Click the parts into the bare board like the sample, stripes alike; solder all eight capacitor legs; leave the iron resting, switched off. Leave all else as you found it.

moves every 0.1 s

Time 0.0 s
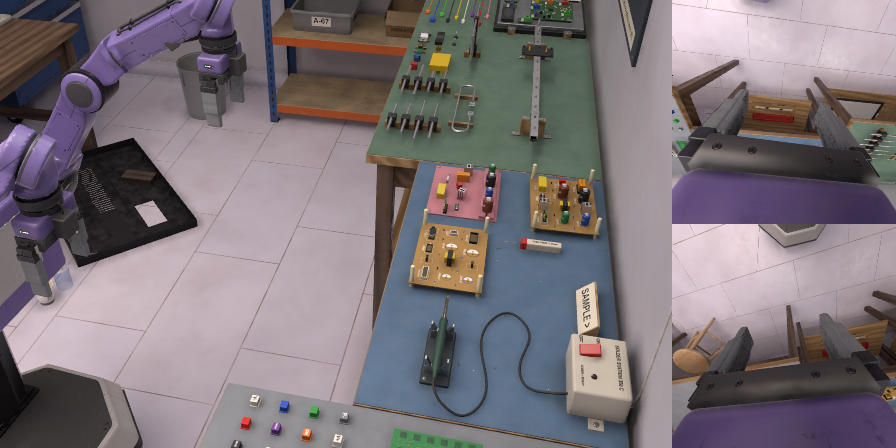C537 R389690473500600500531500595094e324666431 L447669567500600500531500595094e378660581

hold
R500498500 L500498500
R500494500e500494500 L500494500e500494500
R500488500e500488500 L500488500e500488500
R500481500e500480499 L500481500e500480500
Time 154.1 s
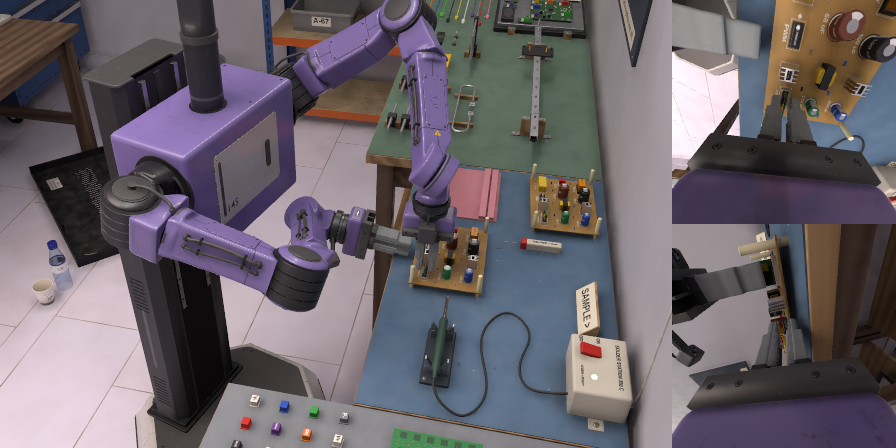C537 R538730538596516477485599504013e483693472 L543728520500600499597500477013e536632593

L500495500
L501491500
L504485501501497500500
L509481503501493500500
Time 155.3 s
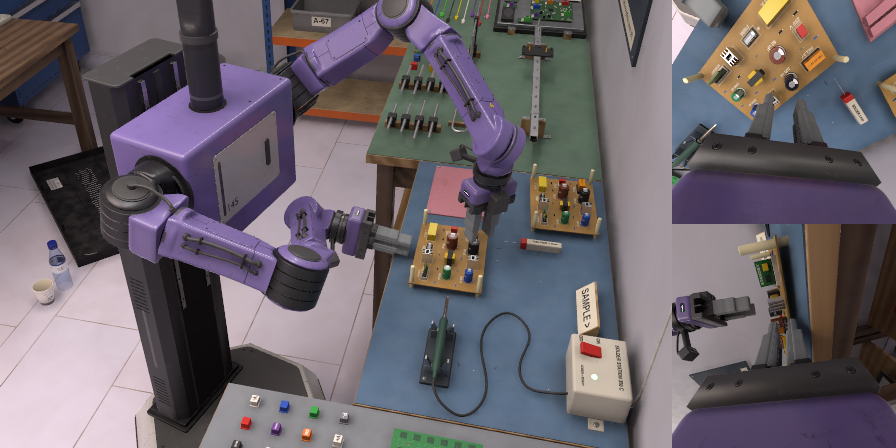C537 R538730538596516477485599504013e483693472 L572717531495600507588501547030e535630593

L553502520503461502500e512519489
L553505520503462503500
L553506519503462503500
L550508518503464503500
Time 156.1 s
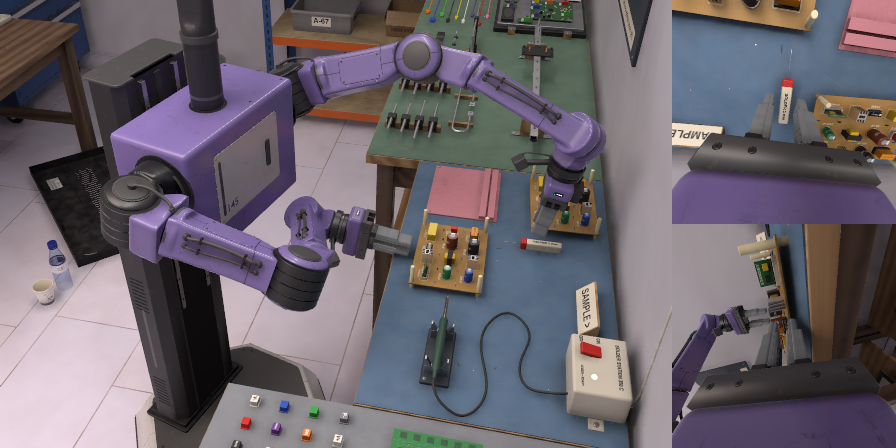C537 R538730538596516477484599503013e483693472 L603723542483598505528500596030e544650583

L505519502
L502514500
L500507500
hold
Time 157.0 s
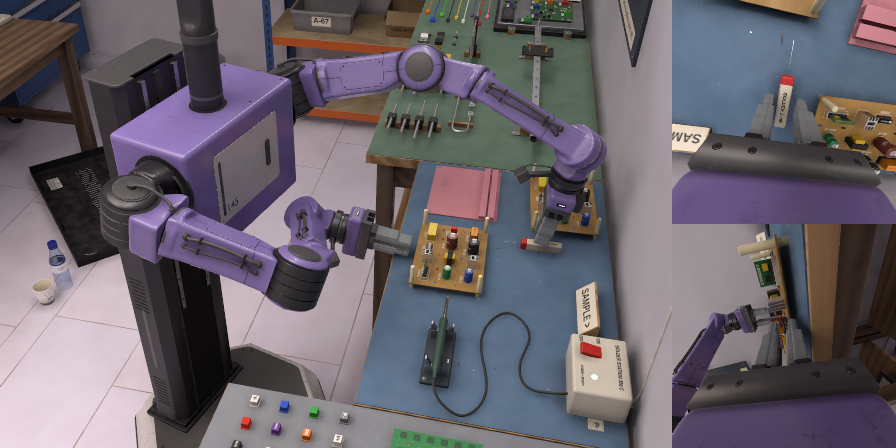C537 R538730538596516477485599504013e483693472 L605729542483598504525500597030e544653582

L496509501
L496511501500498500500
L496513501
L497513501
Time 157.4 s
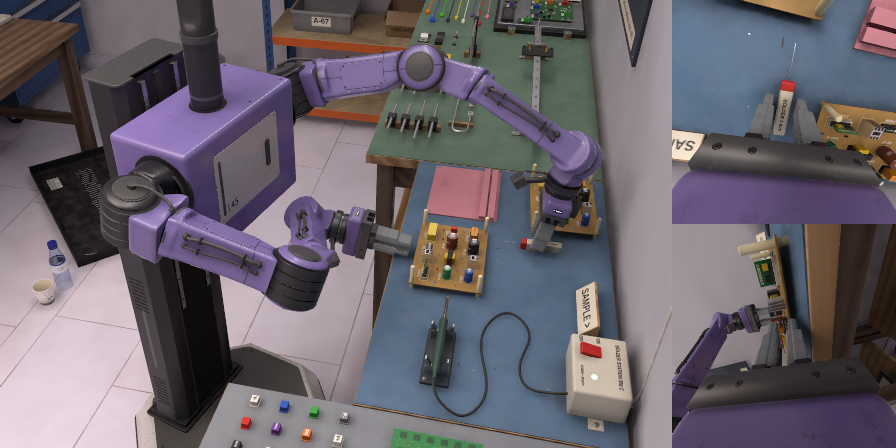C537 R538730538596516477485599504013e483693472 L603733543483598504523500597030e545653583

L497511501
L498508501
hold
hold
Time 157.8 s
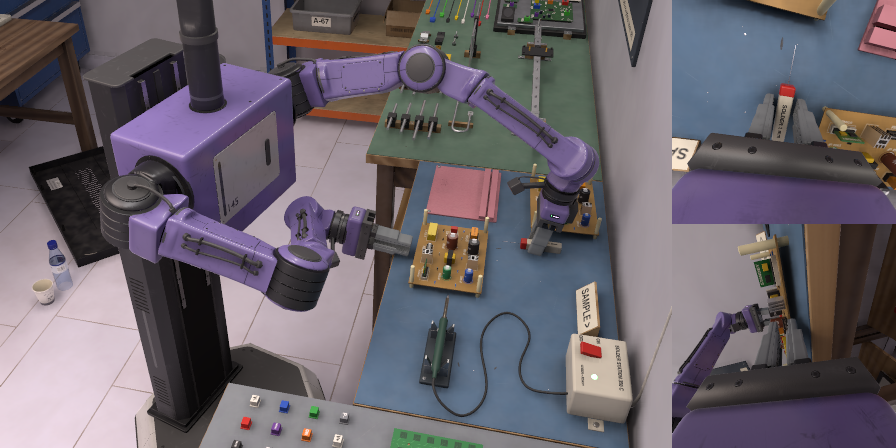C537 R538730538596516477485599504013e483693472 L603736543483598504523500597030e545654583

hold
L500500499500500500470
hold
hold
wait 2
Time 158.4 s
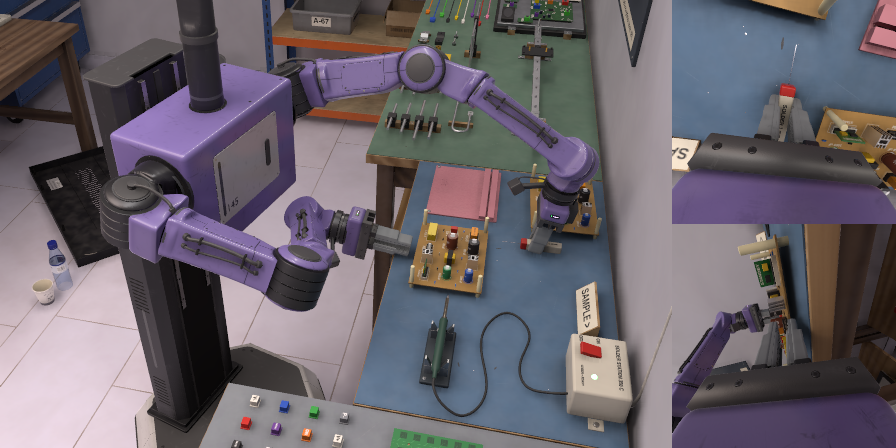C537 R538730538596516477485599504013e483693472 L603736543483598504523500597017e545654583

hold
L500496500
L501491500
L502482500
L501474500
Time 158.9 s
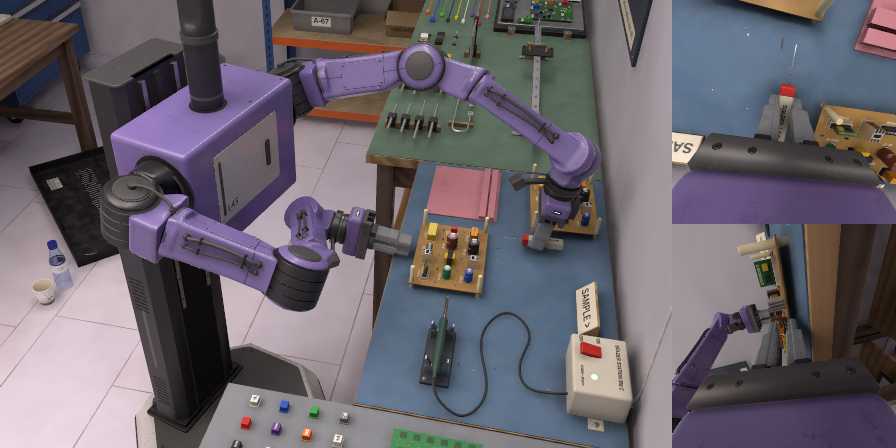C537 R538730538596516477485599504013e483693472 L603732543483598504523500597017e545653583

L499465501500501500500
L495459502499503500500e495478511
L491459506499510500500e492474518
L487464511498520499500
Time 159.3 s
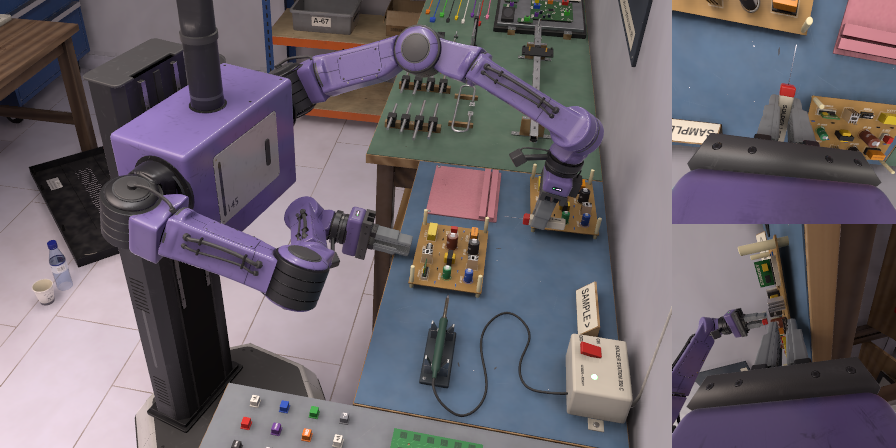C537 R538730538596516477485599504013e483693472 L601719544484599504529501596017e543646586

L485475516497533499500
L485484520495543498500
L486491522494550498500
L487494523493554498500e495492545
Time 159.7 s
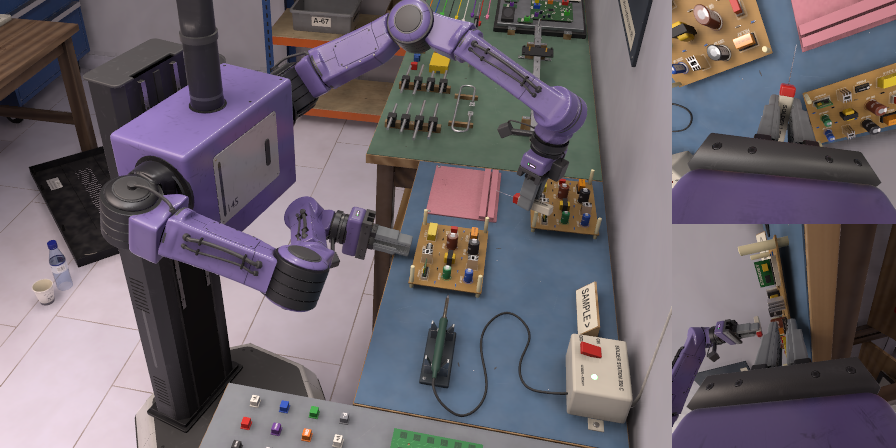C537 R538730538596516477485599504013e483693472 L596713551489599505573504569017e540637597

L488496523494555498500e496499546
L488496523494556498500e496504548
L488496523494556498500
L487496523494556498500
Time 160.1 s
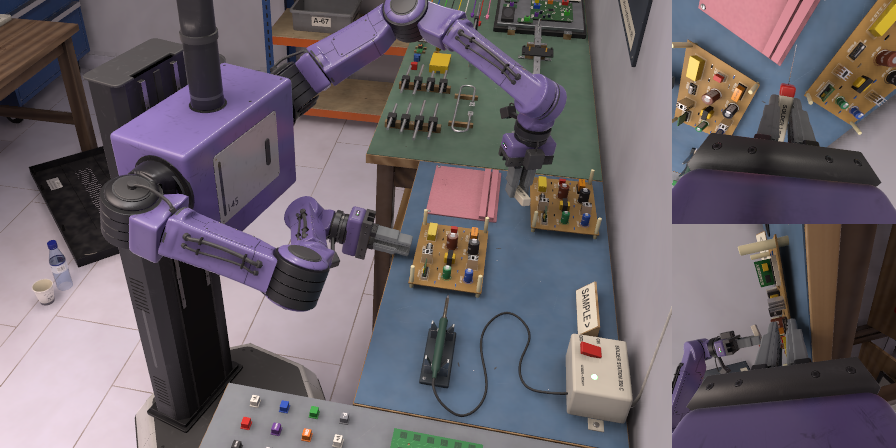C537 R538730538596516477485599504013e483693472 L592712559495600503600505508017e538638614

L487496522494556498500
L486497522494556499500
L486499522495556501500e493522539
L485501523496555503500
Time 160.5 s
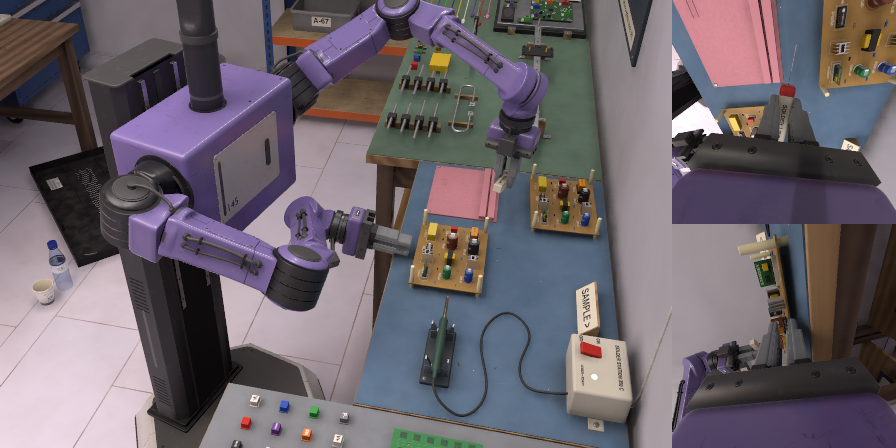C537 R538730538596516477485599504013e483693472 L588711567496600499582502443017e536643629

L485503524497555505500
L485504524498556506500
L484504524499556507500
L484504525500556507500
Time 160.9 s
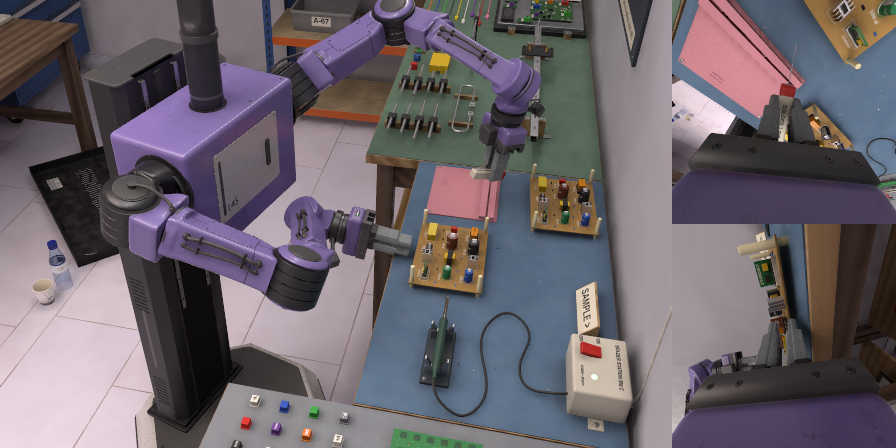C537 R538730538596516477485599504013e483693472 L582712575489599501529504404017e534650637

L485504525501556507500e496515513
L486505525501556507500e496516513
L486505525501556507500
L486505525500555508500
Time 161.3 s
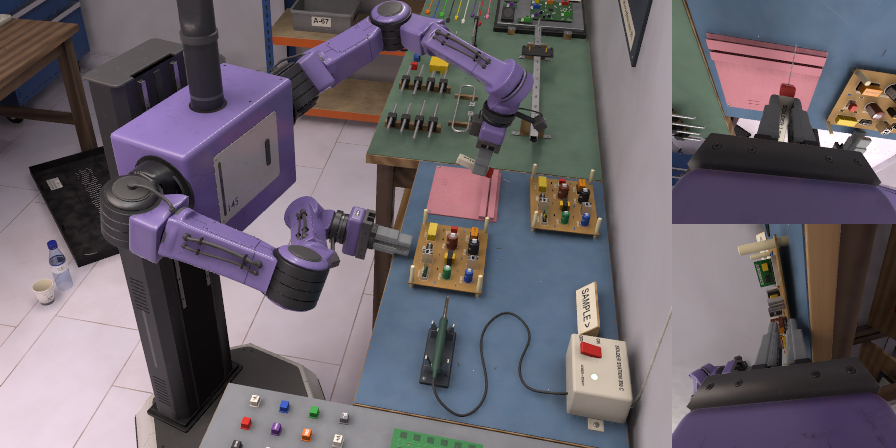C537 R538730538596516477485599504013e483693472 L577714584485598511462505407017e533655642

L487504524500551507500
L489503521500545506500
L492502515500534504500
L495502510501523503500
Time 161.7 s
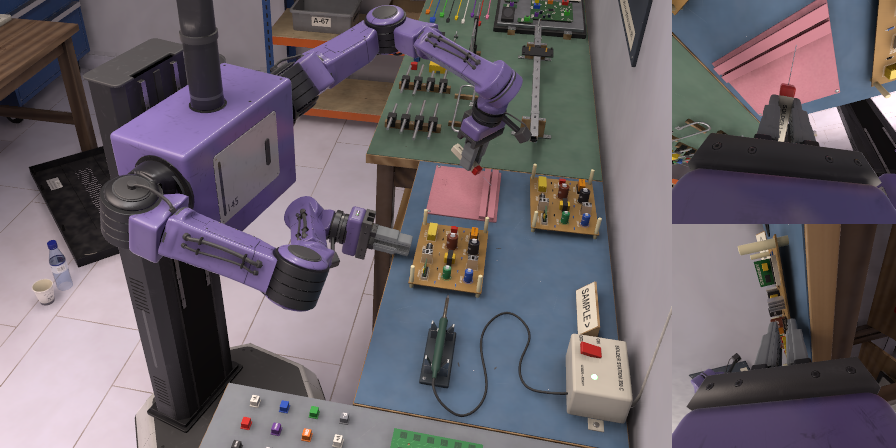C537 R538730538596516477485599503013e483693472 L574715591486597519422501438017e530659647

L497501505501512502500
hold
hold
hold
R501501500
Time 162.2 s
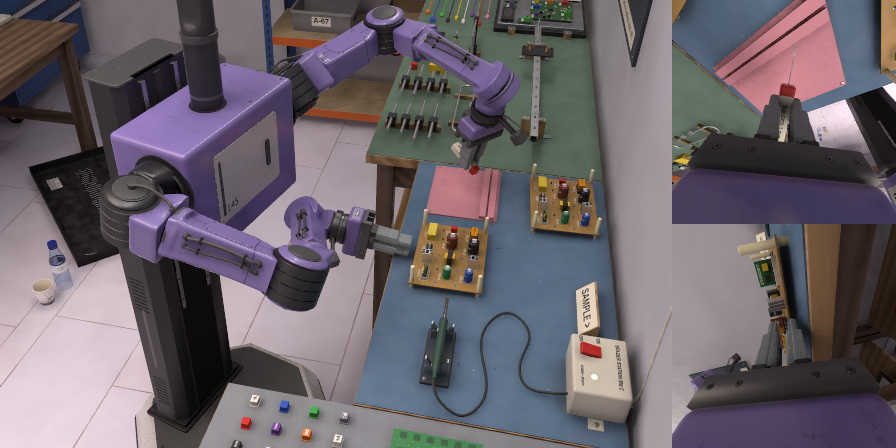C537 R538730538596516477485599503013e483693472 L573715592486597520417500444017e530660647

R502503500e497509499
R504505499e495514498
R506506498500501500500e494516497
R508505498e495512498
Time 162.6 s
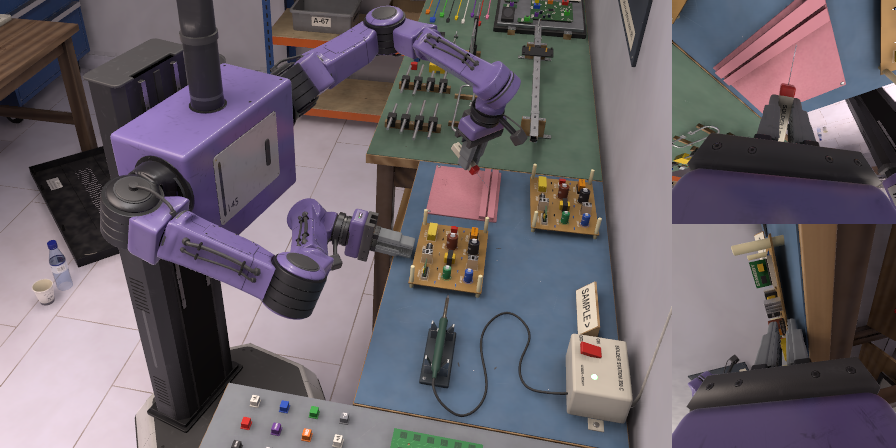C537 R539732538596516476485599504013e482696471 L573715592486597520417500444017e530660647

R509504498
R509501497
R510501497
R509501497
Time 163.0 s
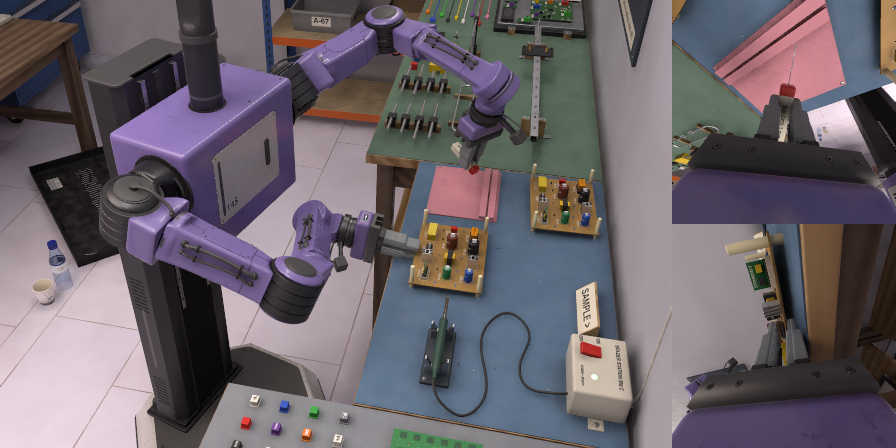C537 R542732537596516476485599504012e481698471 L573715592486597520417500444017e530660647

R508501498
hold
hold
hold
R502501499500500500487
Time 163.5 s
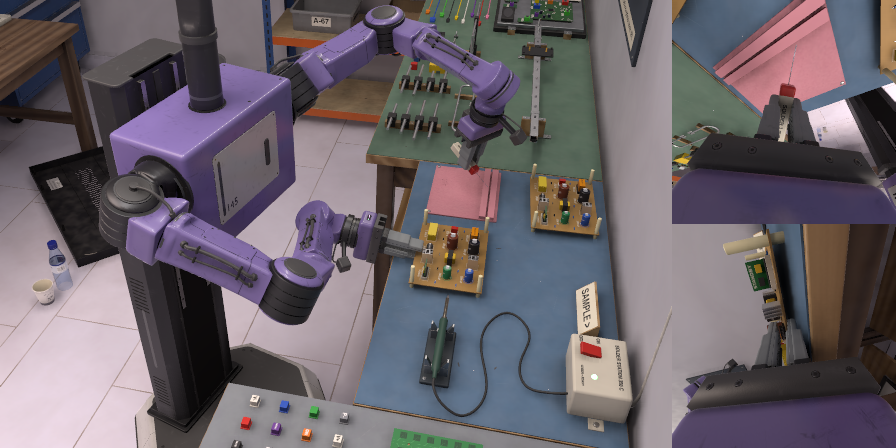C537 R543732537596516476485599504013e481698471 L573715592486597520417500444017e530660647

hold
hold
hold
hold
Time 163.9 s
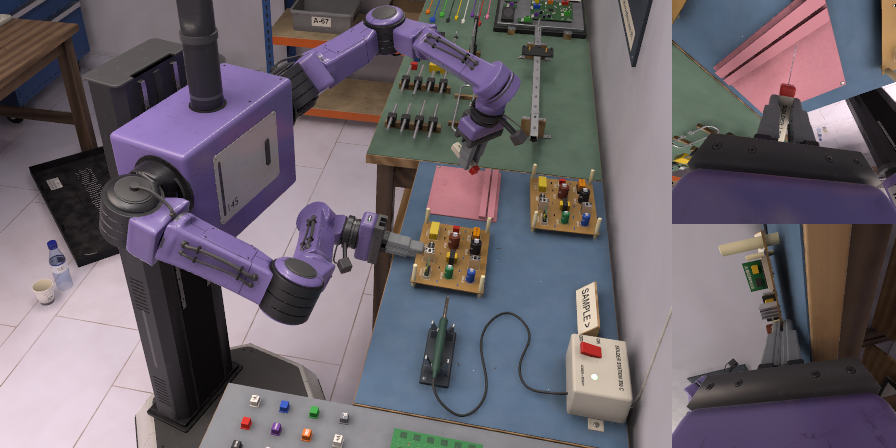C537 R544732537596514476486599503002e481698471 L573715592486597520417500444017e530660647

hold
R499500500500500500500
R499498500499500498500
R498495500498500495500
R498491501496500493500
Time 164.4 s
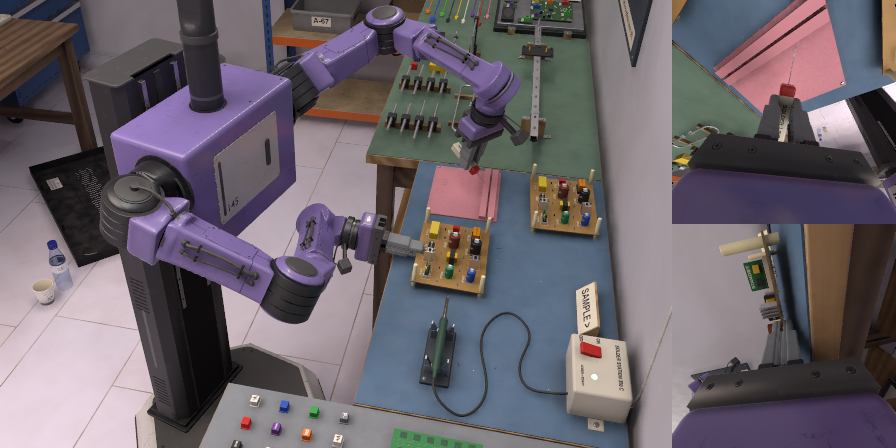C537 R544732537597511476490599502002e481698471 L573715592486597520417500444017e530660647

R497486501490500494500
R498478501482499496500
R499471500474499499500
R500467501467499503500
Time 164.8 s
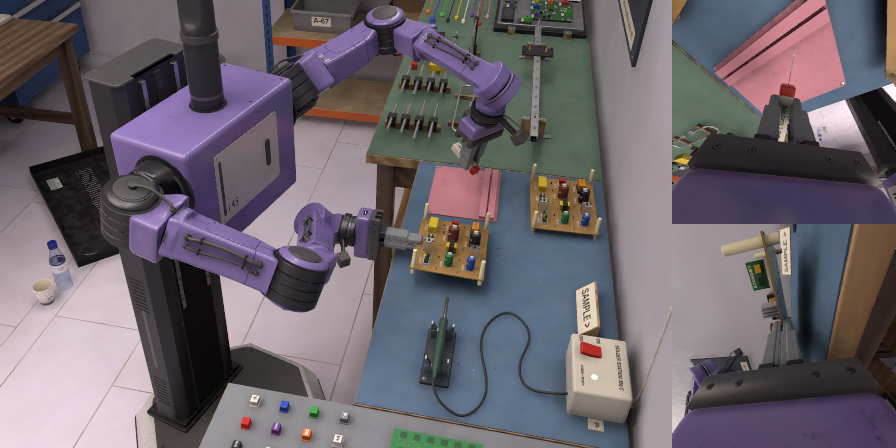C537 R543726537597502476494599484001e484692473 L573715592486597520417500444017e530660647

R501467500463499506500
R501468500461500508500
R500472500460500508500
R500474501459500509500
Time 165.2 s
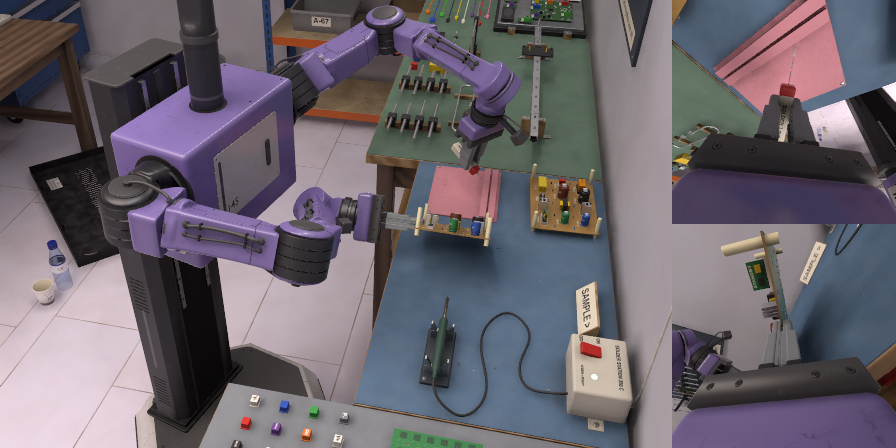C537 R543715537597501476485581443001e486679474 L573715592486597520417500444017e530660647

R500478500459500509500
R501482500460500509500
R501486500460500508500
R500490500460499507500
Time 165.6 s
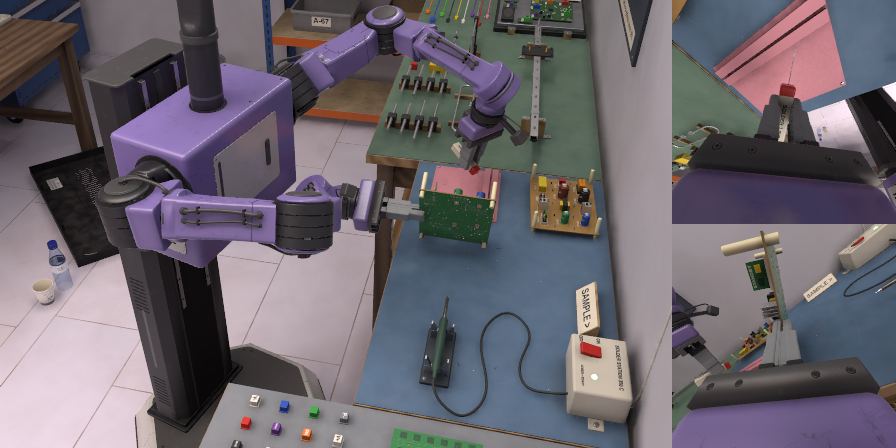C537 R544708537597501476478542412001e487667477 L573715592486597520417500444017e530660647

R500492500460499508500
R499494500460500508500
R500495500460501508500
R500496500460500508500
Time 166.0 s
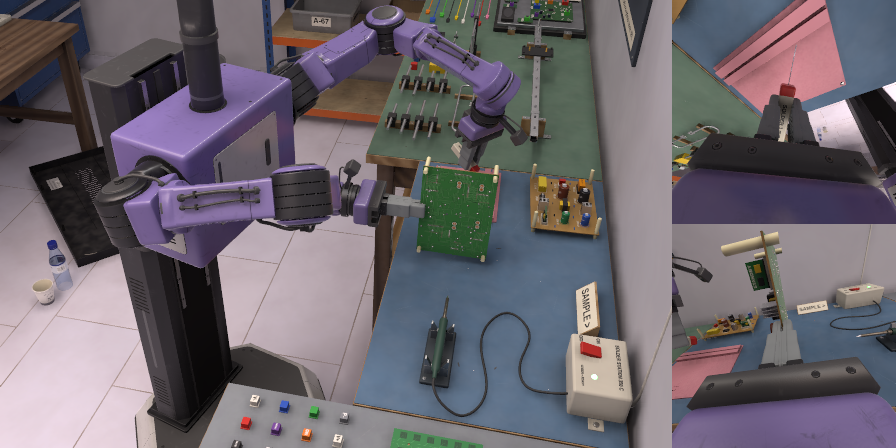C537 R543706537597500476476493403001e487657482 L573715592486597520417500444017e530660647

R500497500460500509500e497484510
R500500500460500509500e499495502
R499504499460500509500e502508497
R500509500460500508500e503512497
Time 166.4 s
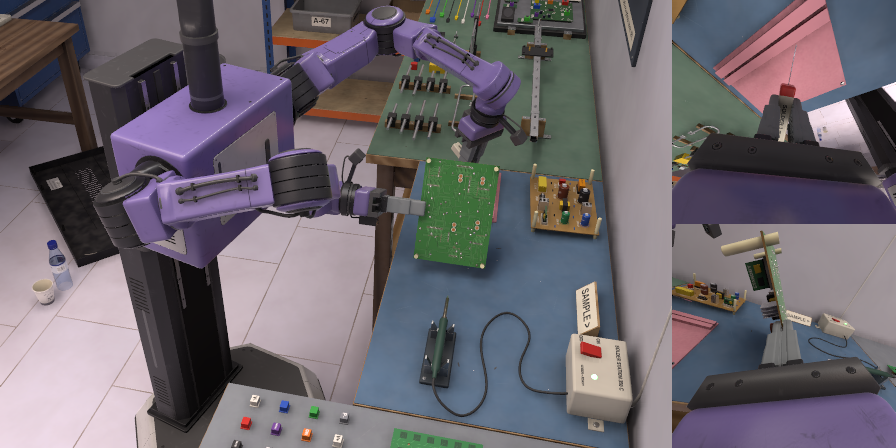C537 R544706537597500476480446418001e486655484 L573715592486597520417500444017e530660647

R500514500460500508500e504517498
R500518500460500509500e504519500
R499522500459500509500e504521500
R499526500460500509500e504524501
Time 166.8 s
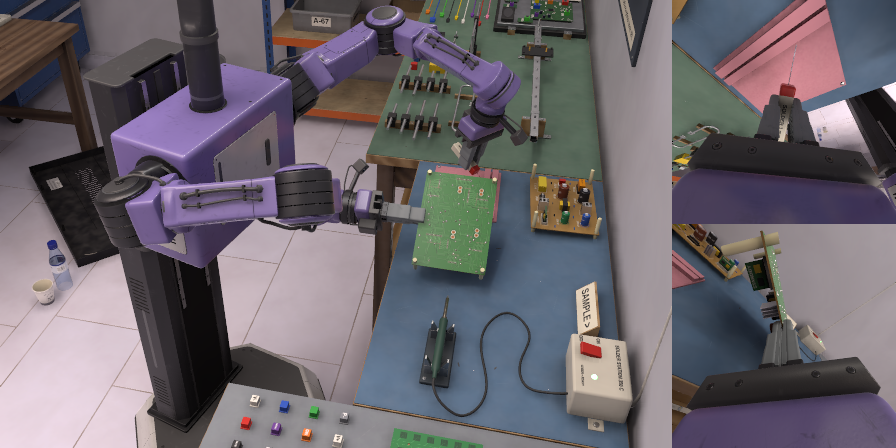C537 R544712537597500476489412453001e487661484 L573715592486597520417500444017e530660647

R499529500463500508500e504527503
R500528500468500507500e503525503 Le500500500
R499522500475500505500e502521503
R499516500483500504500e501514501 Le500503500
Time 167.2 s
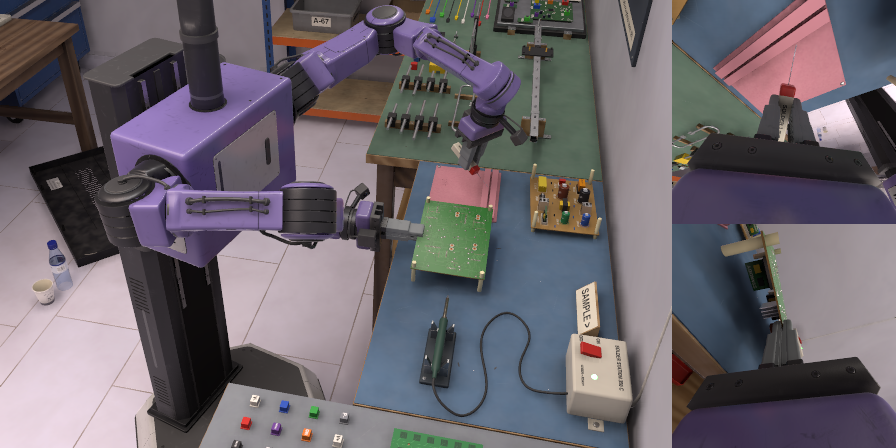C537 R544722537597500476498400492001e488670485 L573716592486597520417500444017e530660647

hold
hold
R500499500499500499500
hold
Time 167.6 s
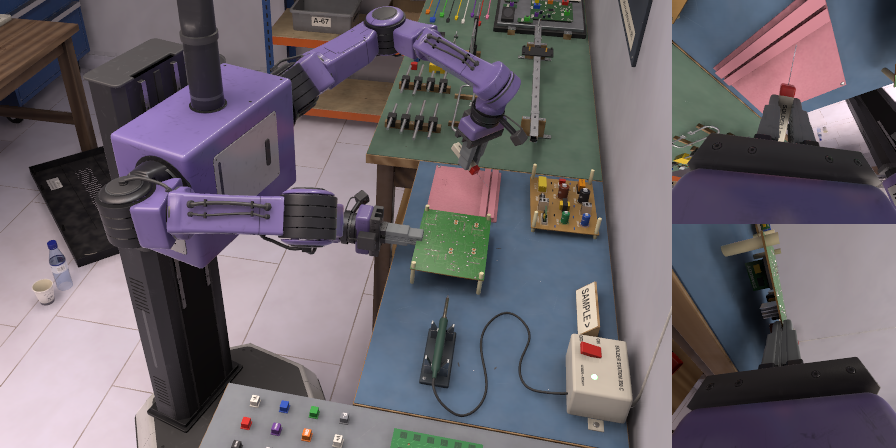C537 R544724537597501476500400499001e489672485 L573715592486597520417500444017e530660647

R500499500
hold
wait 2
R500501500
R500503500e501507496
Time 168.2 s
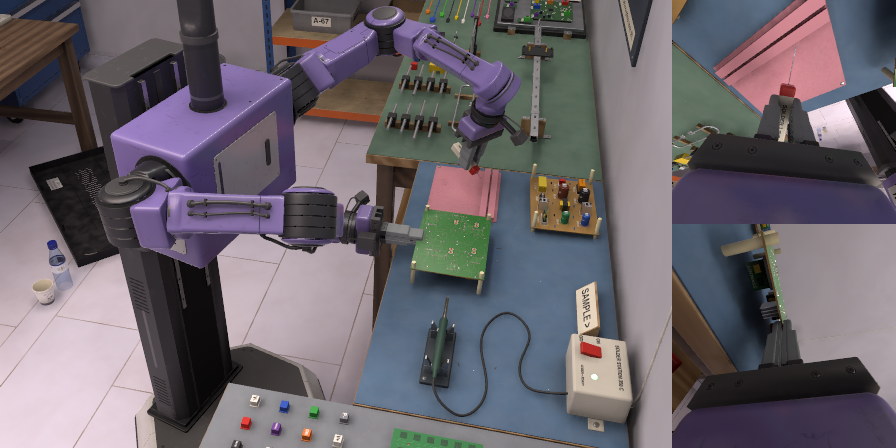C537 R544724537597500476500400500001e489672485 L573715592486597520417500444017e530660647

R500506500e500512496
R499507500e499515494
R499506500e499513494
R499503500e499510495
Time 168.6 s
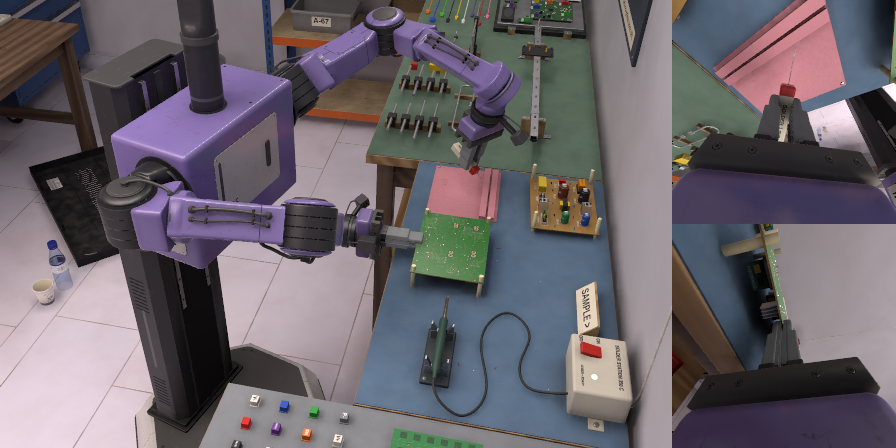C537 R544726537597500476500400500001e488676483 L573715592486597520417500444017e530660647

hold
R500502499500500501514
hold
hold
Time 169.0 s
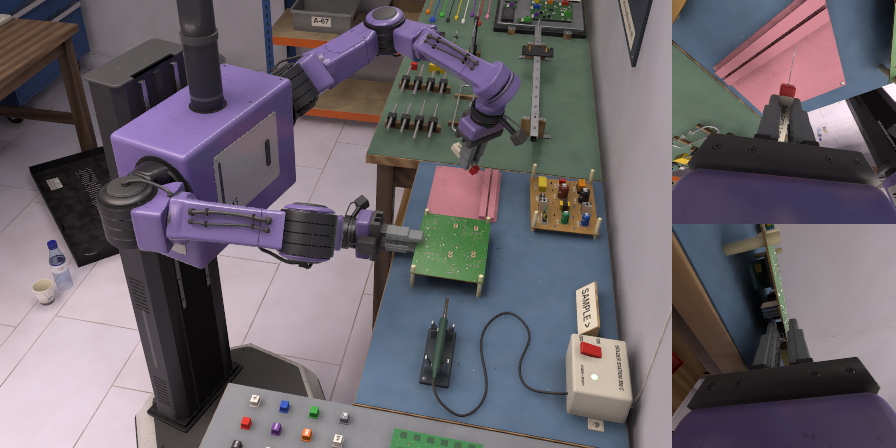C537 R544727537597500476500400500015e488678482 L573715592486597520417500444017e530660647

hold
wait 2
R497499501
R495499501e499505497
R490495503e499505496
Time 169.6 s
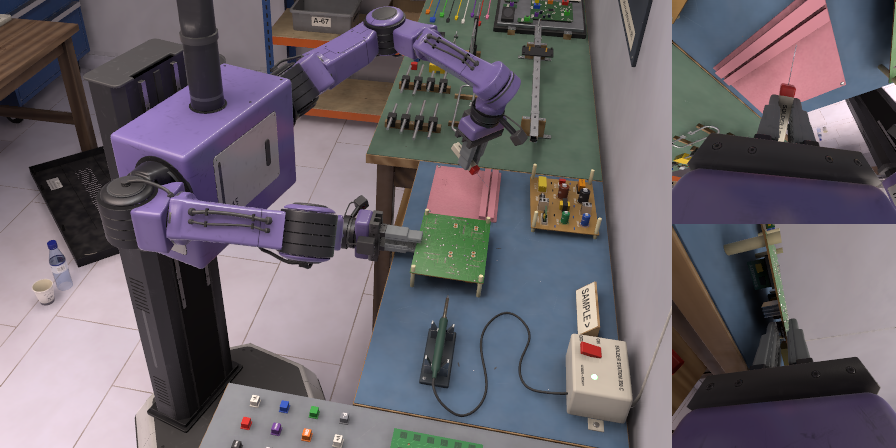C537 R543727538597500477500400500015e488678482 L573715592486597520417500444017e530660647

R487490502e498507491
R487478502e498500487
R490469498502499502500e497492480
R496467488506496506500e492488463
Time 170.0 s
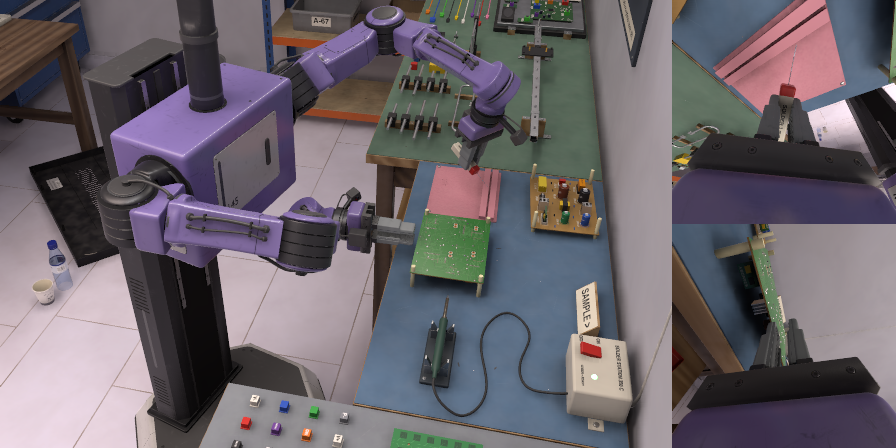C537 R539721538597501477501400500015e487679478 L573715592486597520417500444017e530660647

R501471477510493512500e482493440
R506481462515490519500
R508490452520487524512
R508496446523485527500
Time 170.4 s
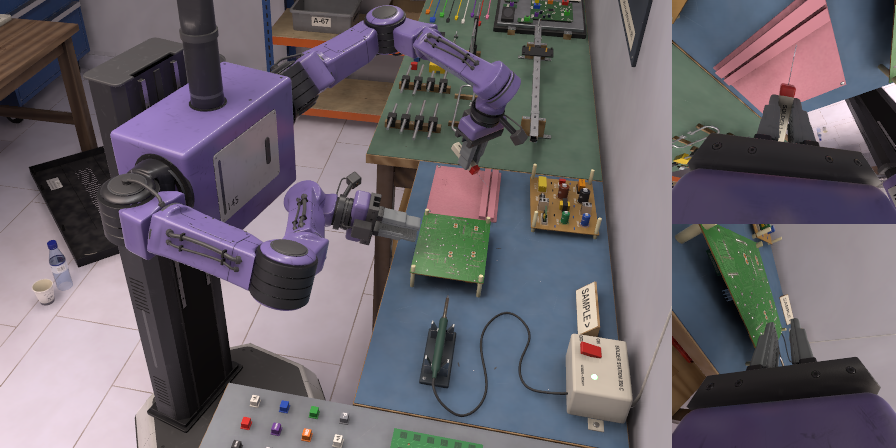C537 R540713527596524489522404485028e477679453 L573715592486597520417500444017e530659647

R507497445524484527500
R506497447523484527500e425506439
R506497450522484526500e433501455
R505495452522485525500e446497470
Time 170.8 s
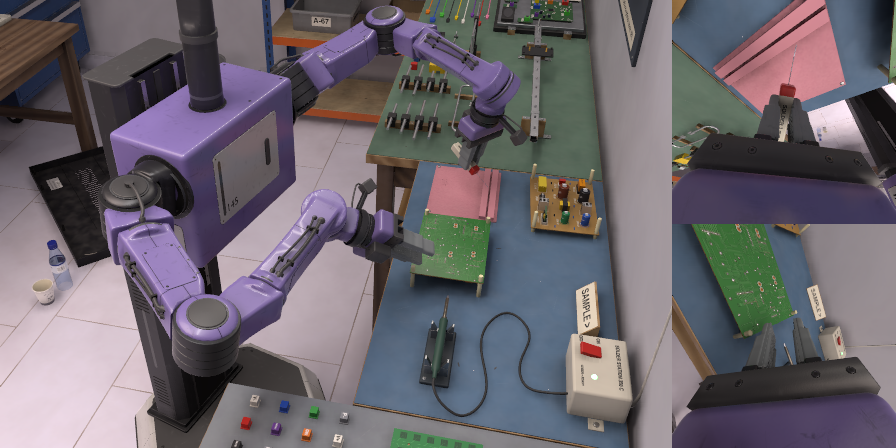C537 R542713509583553516555423468027e451683429 L573715592486597520417500444017e530660647

R505494453522486525500e458492479
R505493452521486525500e473492488
R505492451522486526500
R505491450523485526500
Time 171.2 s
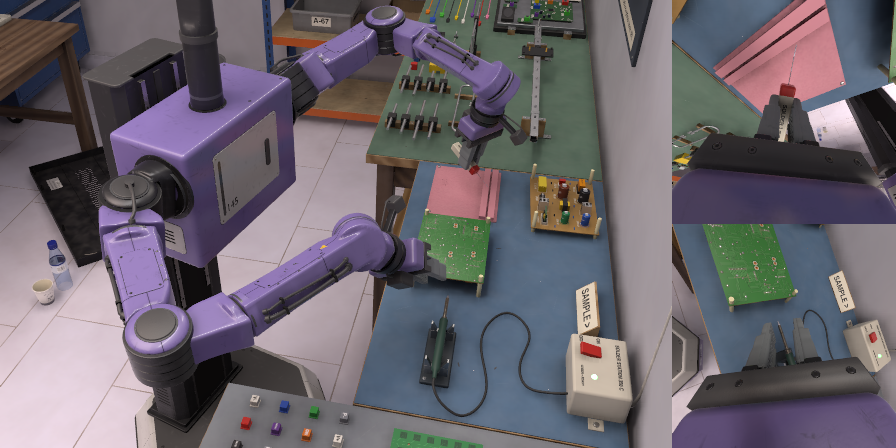C537 R544711492560567543580452464027e440680424 L573715592486597520417500444017e530660647

R503491450524484527500
R502492452523484526500
R501498459520486522500
R501507469515489516500
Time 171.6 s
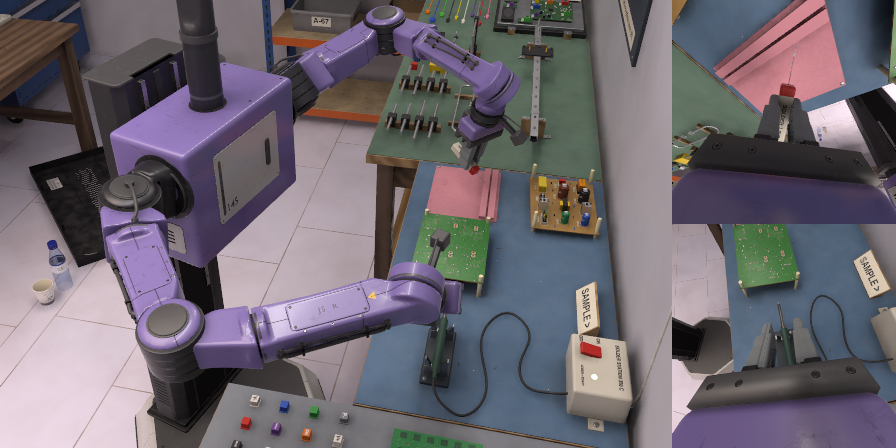C537 R545708475529565570595489471027e446679426 L573715592486597520417500444017e530660647

R501518482509494510500
R500524491504497505500
R500523497
R499516499
